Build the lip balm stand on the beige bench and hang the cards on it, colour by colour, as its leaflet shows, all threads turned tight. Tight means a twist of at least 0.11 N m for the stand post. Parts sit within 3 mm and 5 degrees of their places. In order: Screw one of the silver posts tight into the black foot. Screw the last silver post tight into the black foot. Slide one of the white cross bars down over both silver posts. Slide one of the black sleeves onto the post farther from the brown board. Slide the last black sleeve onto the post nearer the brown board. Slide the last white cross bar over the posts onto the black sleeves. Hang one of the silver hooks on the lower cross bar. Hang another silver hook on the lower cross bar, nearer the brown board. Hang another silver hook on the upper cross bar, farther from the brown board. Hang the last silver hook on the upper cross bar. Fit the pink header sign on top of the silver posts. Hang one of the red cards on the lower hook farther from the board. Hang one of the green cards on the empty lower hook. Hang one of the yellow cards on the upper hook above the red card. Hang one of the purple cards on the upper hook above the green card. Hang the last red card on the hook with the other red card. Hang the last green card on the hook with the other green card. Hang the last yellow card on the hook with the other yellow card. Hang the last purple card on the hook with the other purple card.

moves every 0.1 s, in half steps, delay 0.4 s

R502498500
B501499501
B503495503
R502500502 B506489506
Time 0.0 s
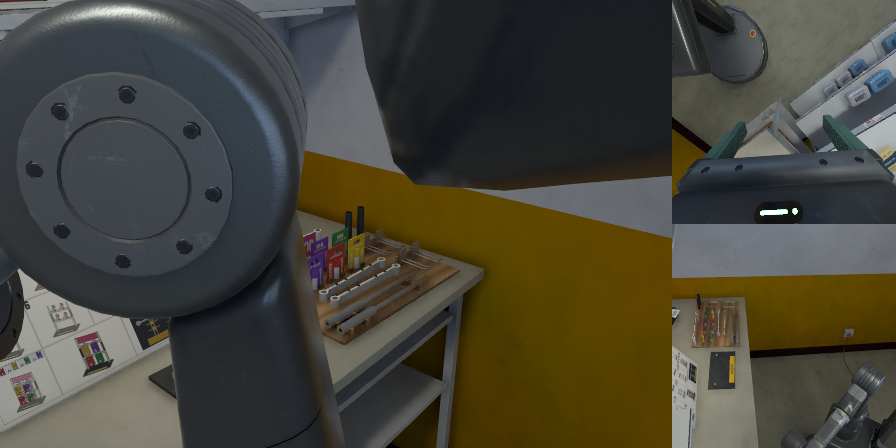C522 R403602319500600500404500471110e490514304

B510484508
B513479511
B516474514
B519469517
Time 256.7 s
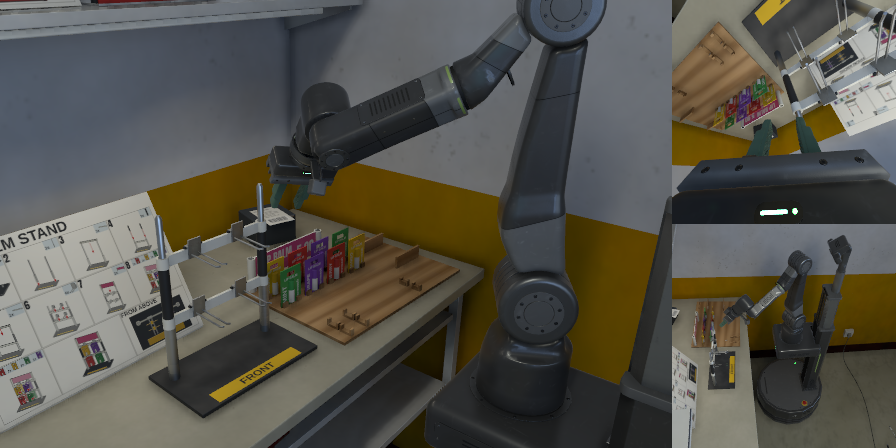C522 R483603521469583545407483467034e578511468

R505540586480532497500
R501542588480532499500
R497544586482532499500
R495546584482532497500
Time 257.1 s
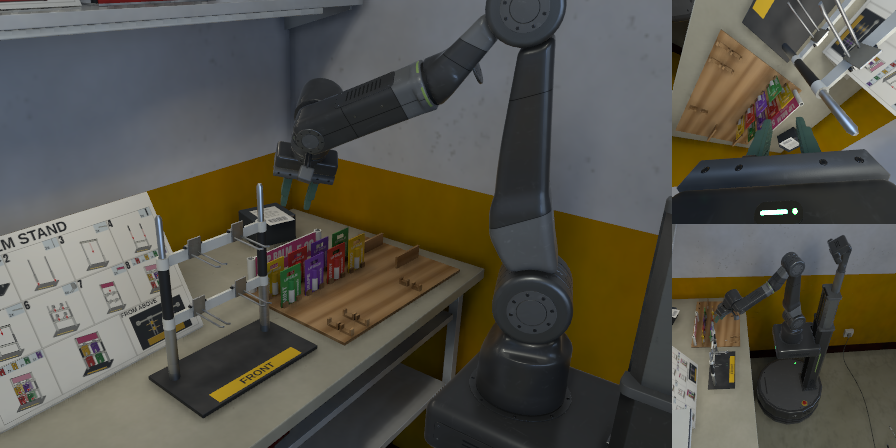C522 R486609537480590538402481493034e569512472

R491548580482532497500
R489550578482532497500
R486552576482532497500
R484554574482532499500
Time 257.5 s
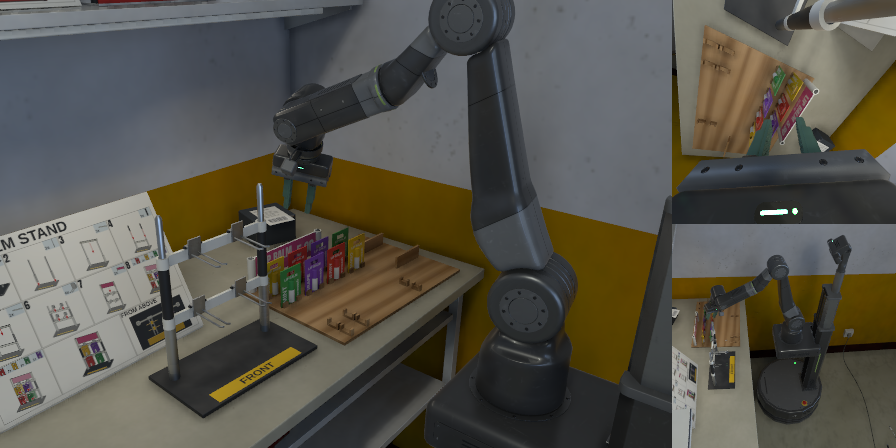C522 R485619556489596527403483520034e553517485

R482554569482530499500
R480552565482530497500
R480544553486526498500
R485532538490518500500
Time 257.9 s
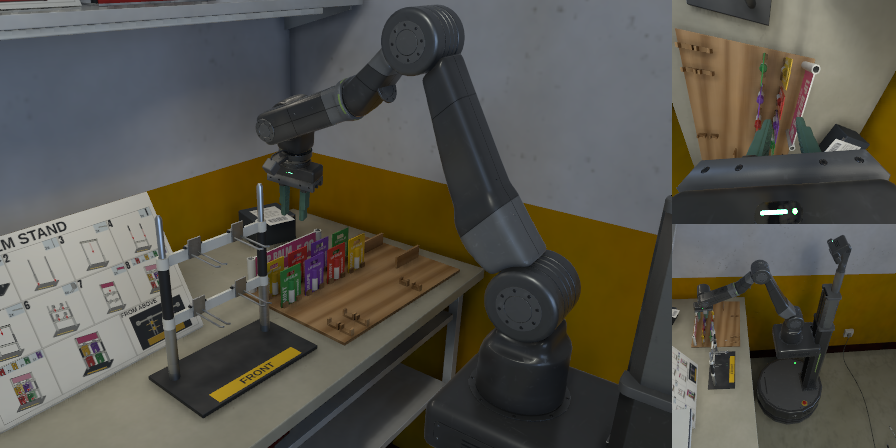C522 R482631574496599514411490545034e539527501

R493516520494510500500
R498508510498506500500
hold
hold
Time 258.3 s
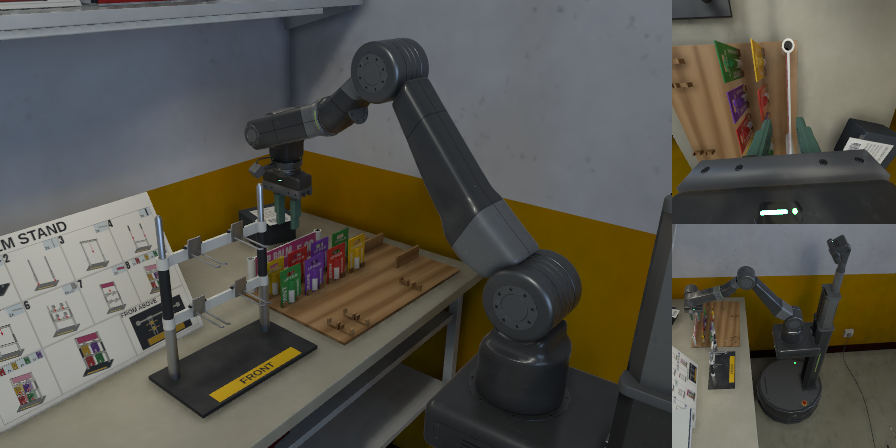C522 R477642587500600502423499564034e528541517

hold
hold
hold
R500498496
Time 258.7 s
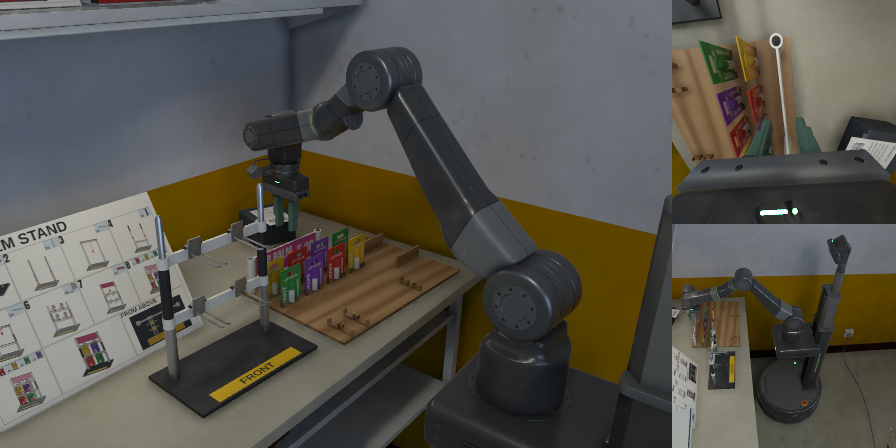C522 R477644589500600500425500567034e526545521

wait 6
R500508498
R500518498
R500532498
R502542500
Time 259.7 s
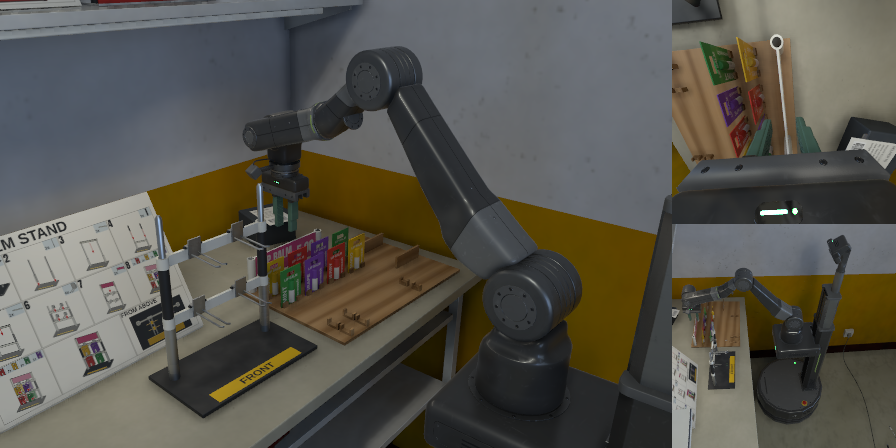C522 R477644589500600500425500566034e526545521

R502544500
R502540498
R500532498
R500522498
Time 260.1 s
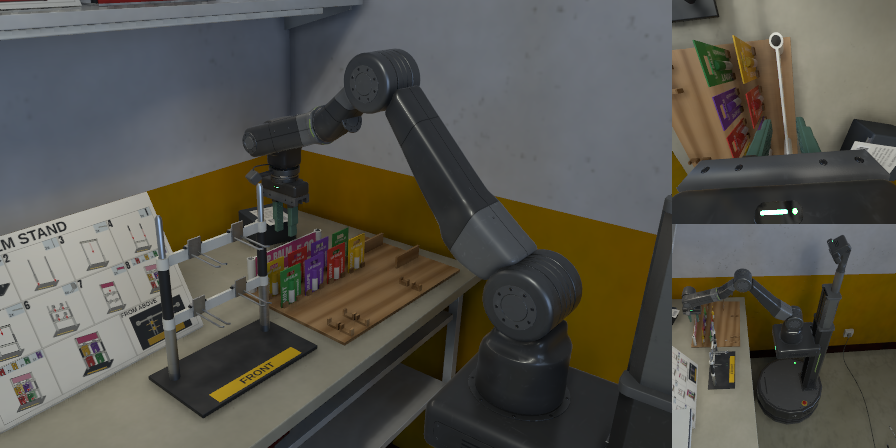C522 R476648589500600500425500566034e525547522

R502510498
hold
R500498498
R500498498500498500466
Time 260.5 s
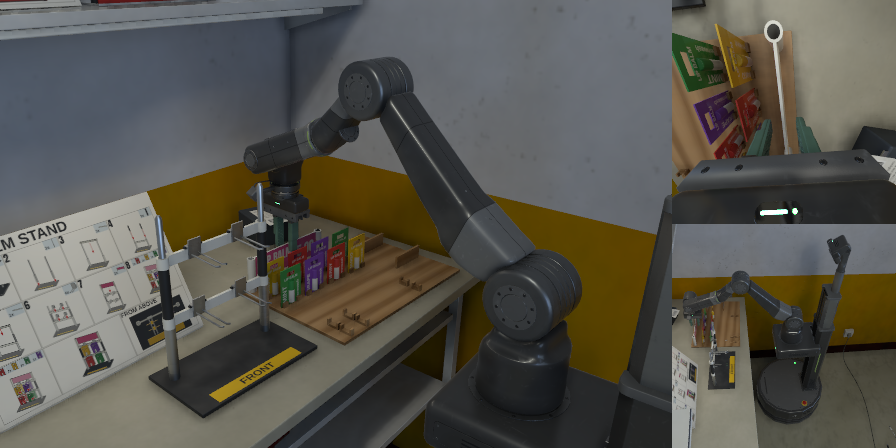C522 R476657589500600500425500566034e522550524

hold
hold
hold
hold
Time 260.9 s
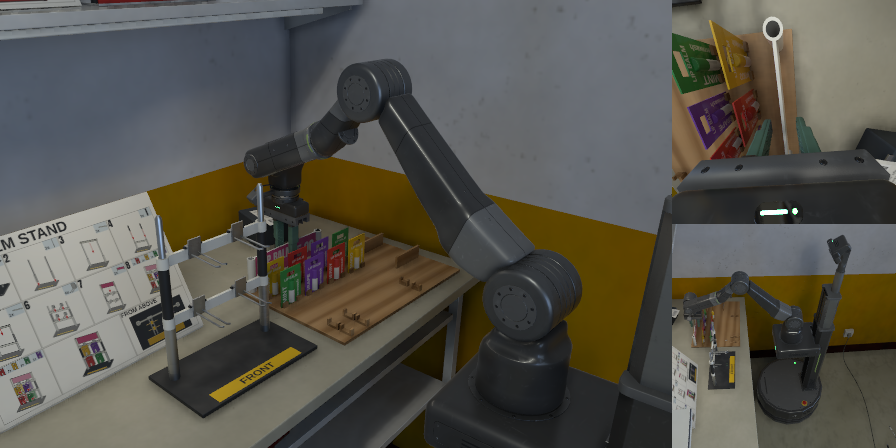C522 R476659589500600500425500566034e522551524

hold
hold
hold
hold
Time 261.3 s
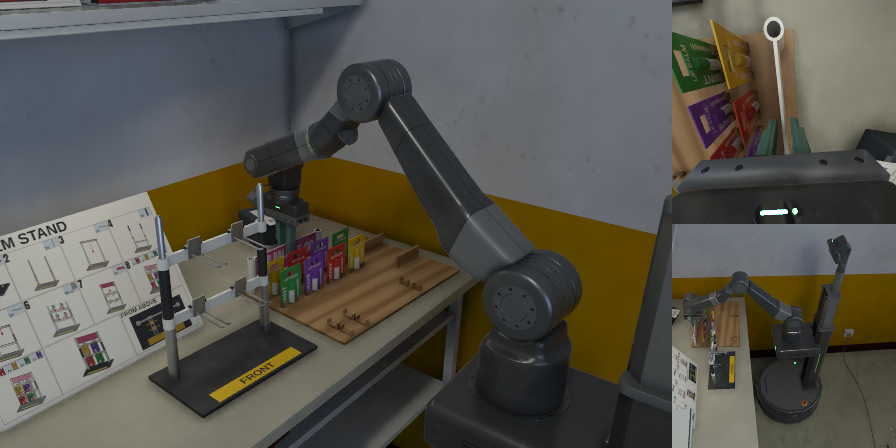C522 R476659589500600500425500566007e522551524

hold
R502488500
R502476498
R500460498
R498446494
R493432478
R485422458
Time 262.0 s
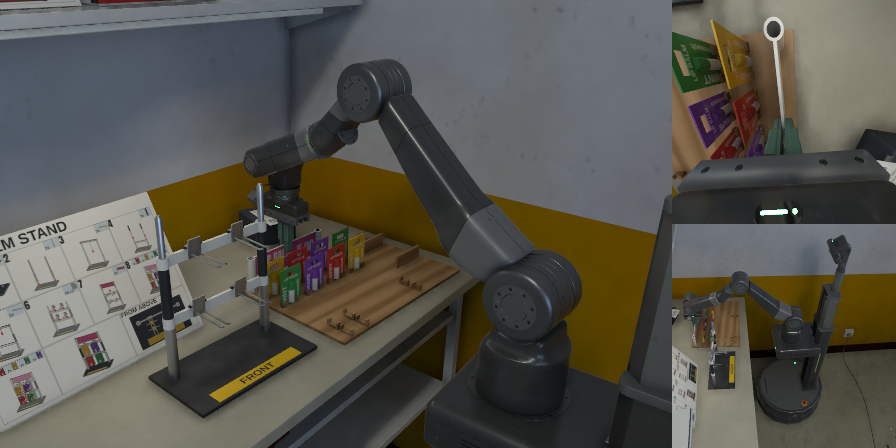C522 R477658589500600500425500566003e522551524

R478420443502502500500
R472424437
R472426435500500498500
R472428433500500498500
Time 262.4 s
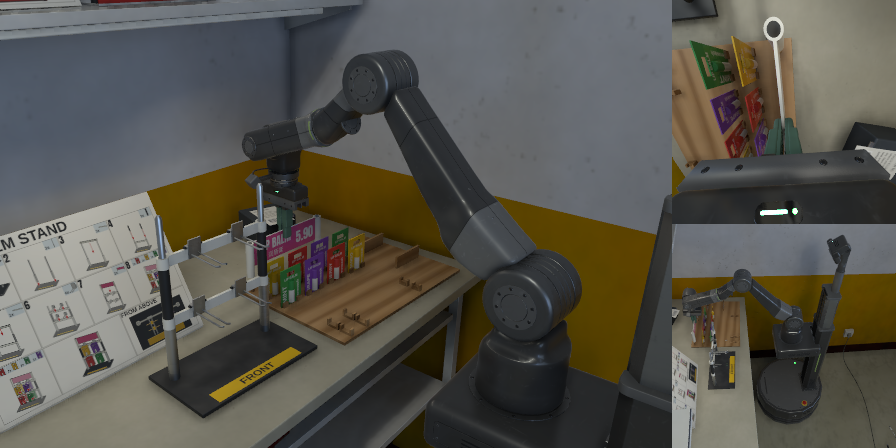C522 R476647587500600500425500566003e525546521

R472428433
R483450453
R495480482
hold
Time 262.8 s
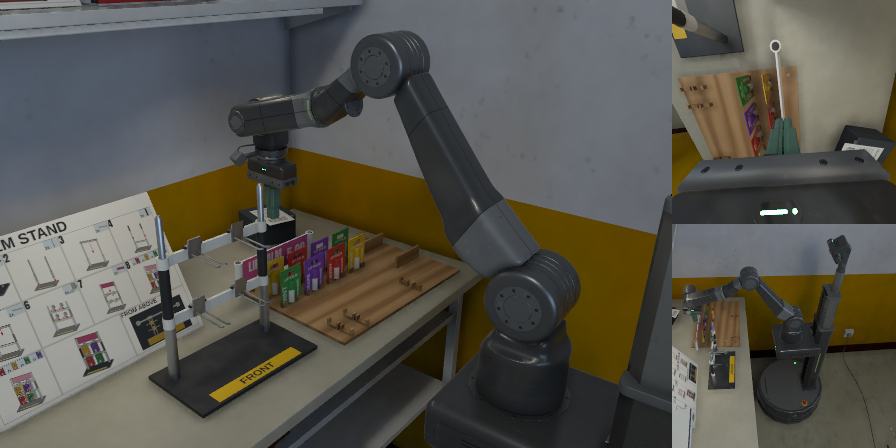C522 R470630574500600501425499566000e528537509

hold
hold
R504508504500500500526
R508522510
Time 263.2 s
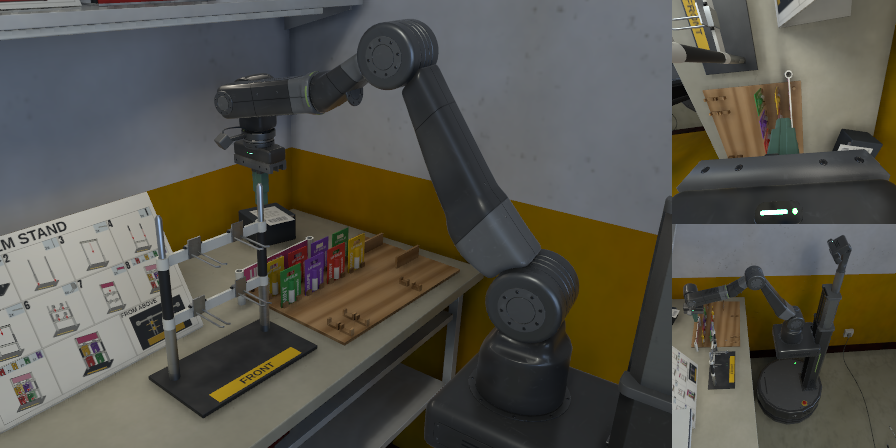C522 R466620564501600502425499566000e529533503

R513546522
R517564533502500498500
R519574537
R519574537
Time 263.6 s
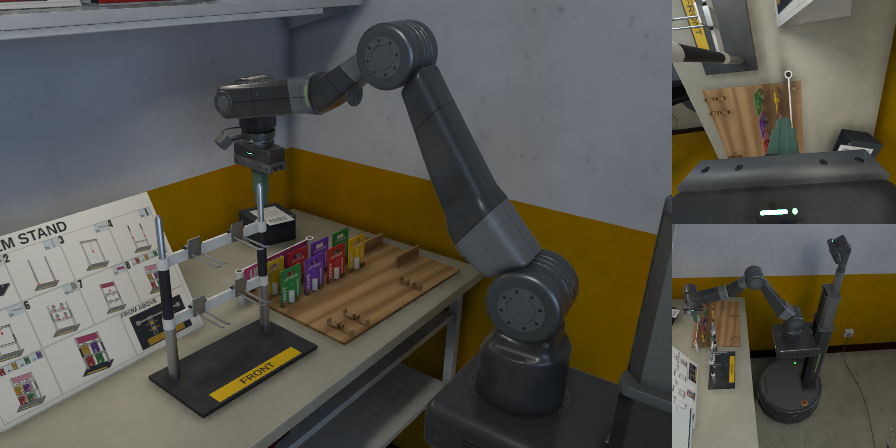C522 R466621565501600501425500566000e529533503

R517562531502502500500
R511544520
R508524510
R504510504
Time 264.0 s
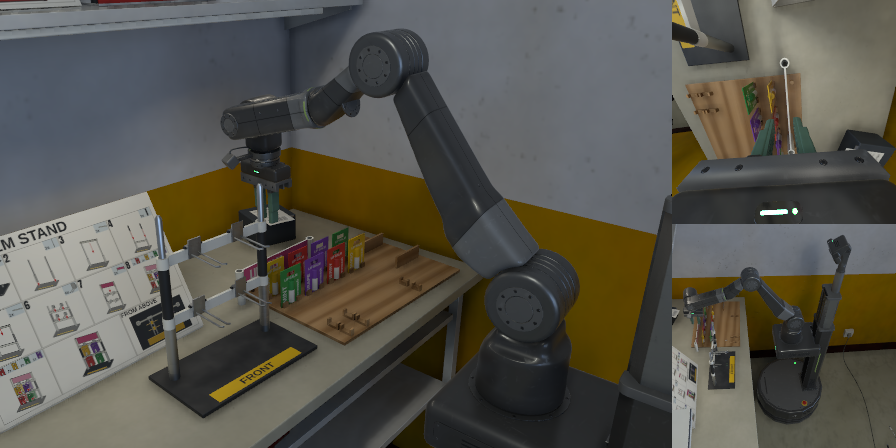C522 R469634572502600502425500566026e526537509

hold
hold
hold
hold
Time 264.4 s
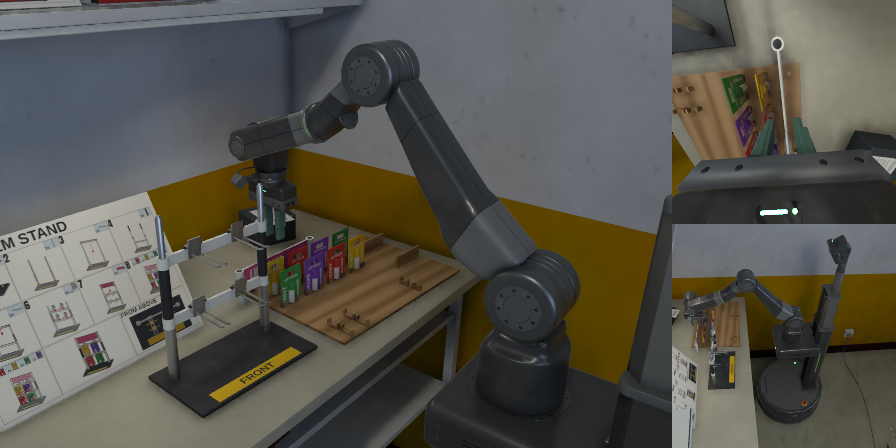C522 R471644577502600502426500567026e524542513

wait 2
R502508500
R502520500
R502534500
R504542500
R504544500502500500500
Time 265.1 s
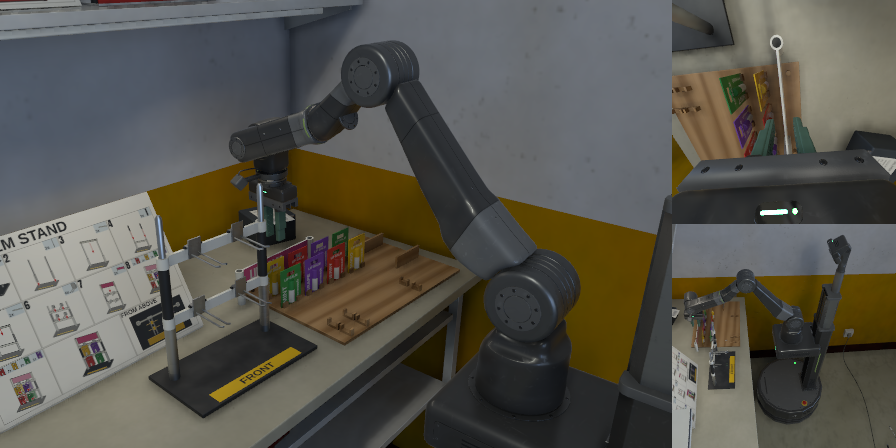C522 R471645577502600503426500567026e524542514

R502540498
R502532498
R502522500
R502510500
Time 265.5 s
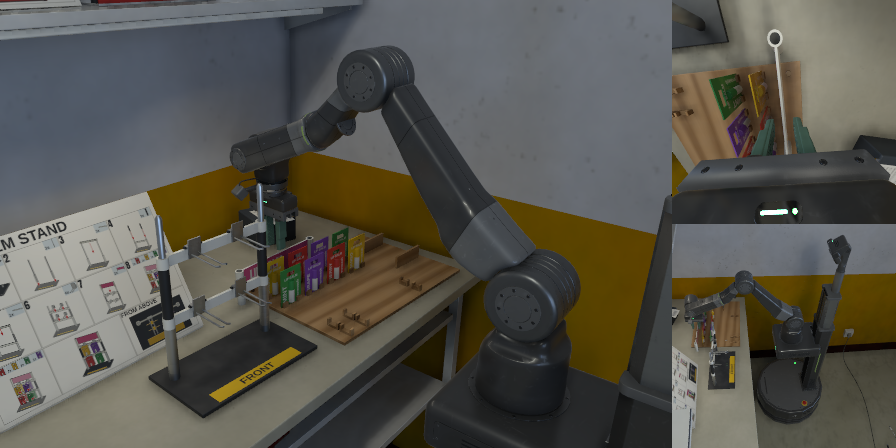C522 R472652577502600503426500567026e522545515

hold
R502498498
R502498498500500500474
hold
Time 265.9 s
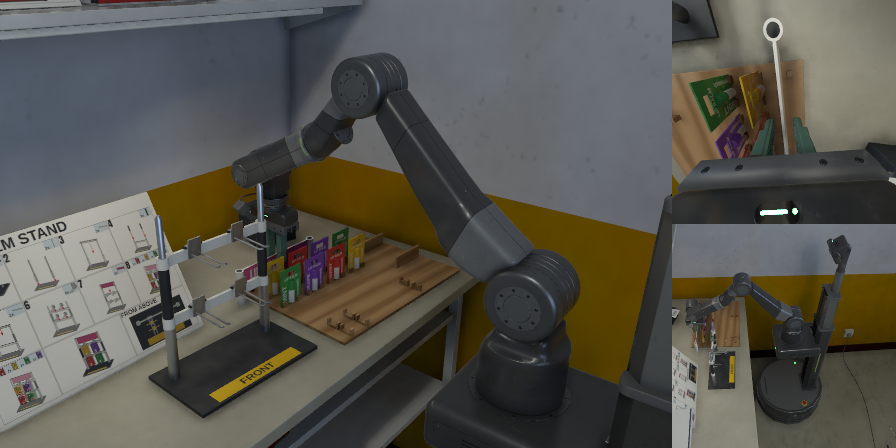C522 R472659578502600503426499567026e519548517

hold
hold
hold
hold
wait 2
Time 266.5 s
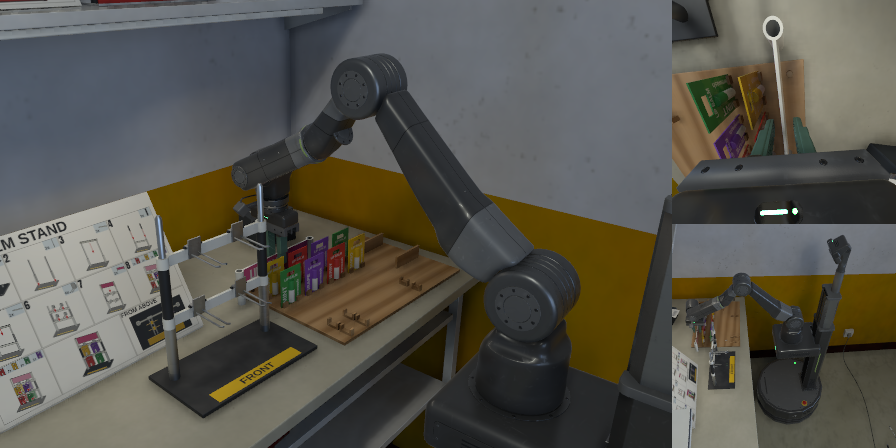C522 R472660578502600503426499567021e519548517

R500488498
R500474498
R500456498
R498442494
R486426486500498500500
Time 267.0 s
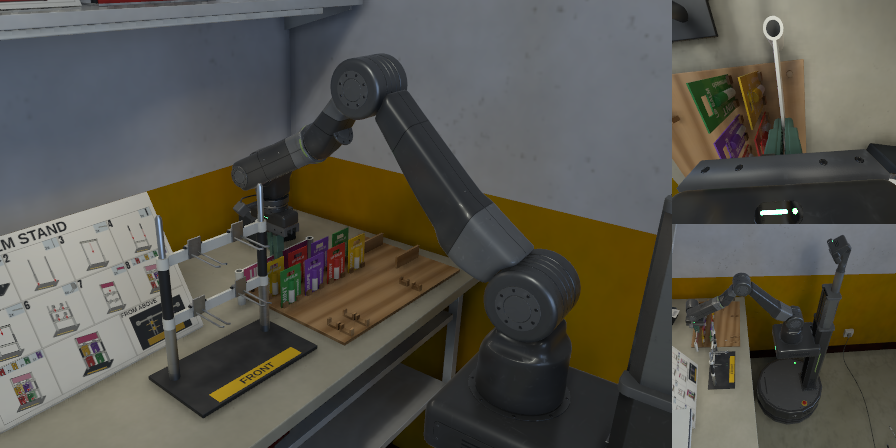C522 R472660577502600503426500567003e519548517

R473414473500496500500
R465408465500496500500
R463410459500496502500
R466414451500496502500
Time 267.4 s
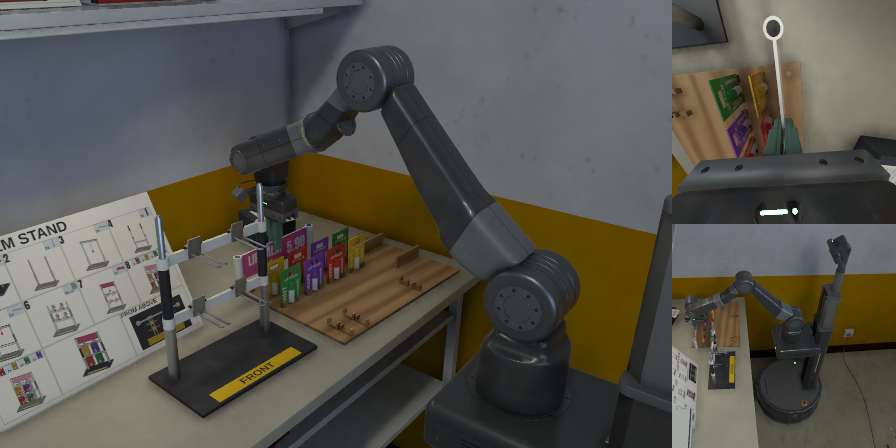C522 R471649577502600503426499567003e522544515

R470416443
R474418439
R476420435500500500500
R478420433
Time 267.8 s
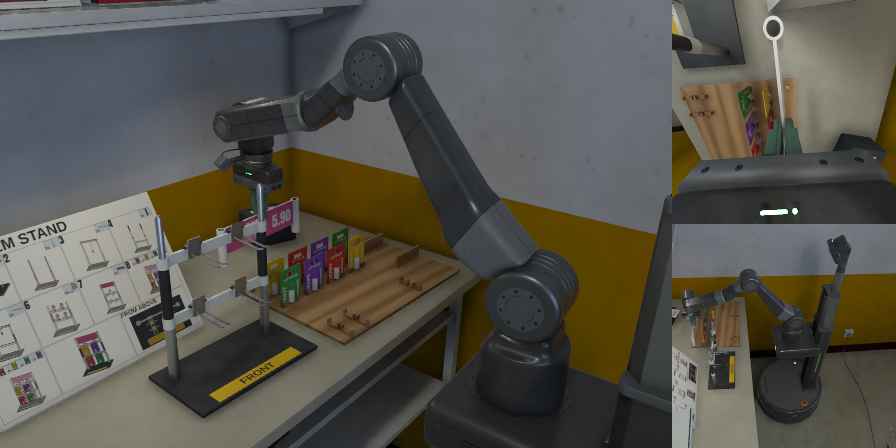C522 R463630569501600504424499564003e524538507

R480422431
R480422429
R482424429500500498500
R484426427
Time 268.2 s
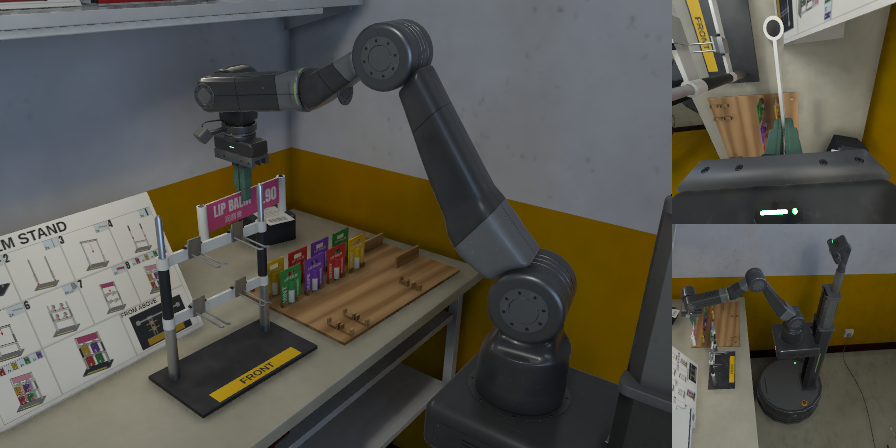C522 R457612555501600504423498564003e527532498

R486428424
R489432420498502500500
R493436416
R499448414496502502500
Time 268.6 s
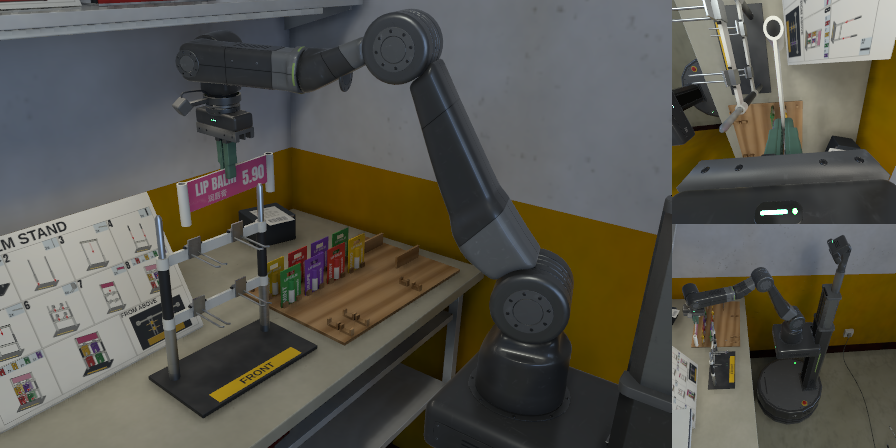C522 R453595539502600504423499564003e530528489

R503458414
R506474428496502502500
R510488444496502502500
R509496468496502502500
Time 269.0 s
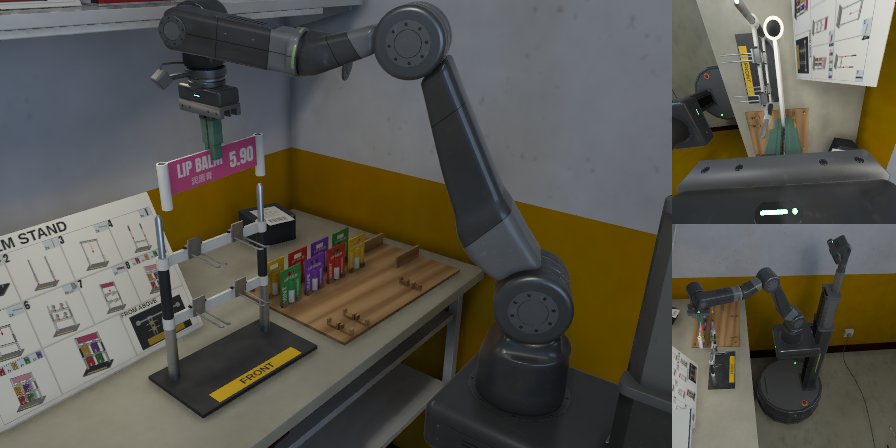C522 R450581521502600504424499565003e533525481

R506496486
R504498496
hold
hold
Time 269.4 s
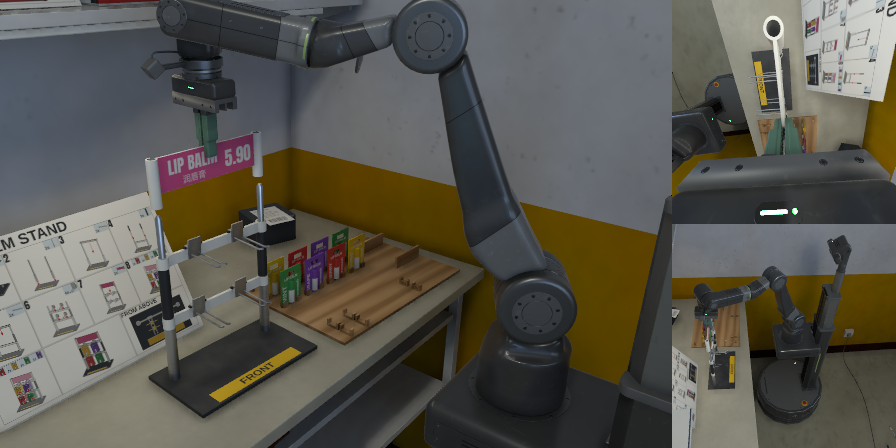C522 R451576507500600501425500566003e538522475

hold
hold
R504498500
R506498500
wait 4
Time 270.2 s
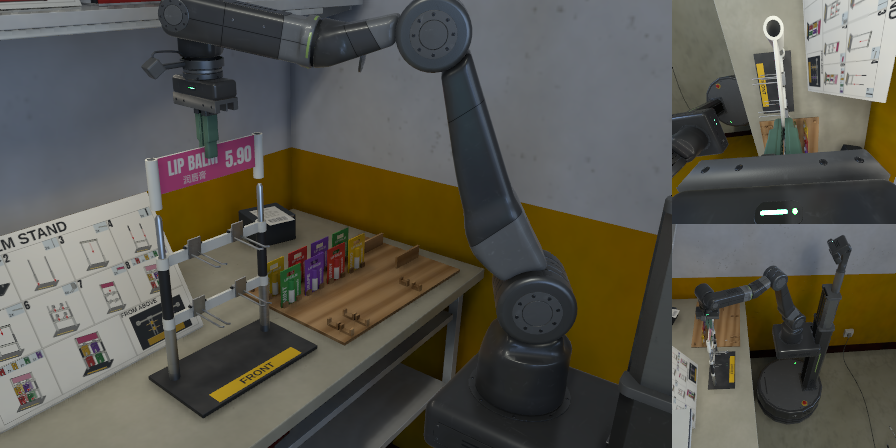C522 R452576506500600500425500566003e539521475

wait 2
R502506502
R500514504
R502520504
R502524502
R504526500
R504530500
